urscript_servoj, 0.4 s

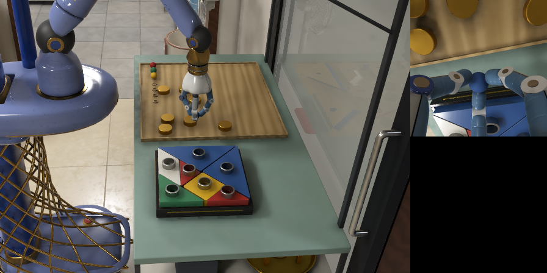R joints -6 32 -28 111 22 42 6, 472 -121 944, 0 0 -100, 75 -66 0, 18, tips 0 -17 145, 15 9 145, -14 9 145. Torso joints 585. Base. Camera 311 -1436 1796, 12 81 -58, 99 -11 5
servoj([-0.1111, 0.5631, -0.4964, 1.9393, 0.3913, 0.7382, 0.1067])
rq_move(223)
set_thumb([0.000, -0.017, 0.145])
set_index([0.015, 0.009, 0.145])
set_middle([-0.014, 0.009, 0.145])
set_torso([0.585])
set_base([0.000, 0.000, 0.0000])

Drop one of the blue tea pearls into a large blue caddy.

servoj([0.1172, 0.7018, -0.4810, 1.6584, 0.3976, 0.8777, -0.0347])
rq_move(249)
set_thumb([0.000, 0.005, 0.132])
set_index([-0.012, -0.007, 0.125])
set_middle([0.012, -0.007, 0.125])
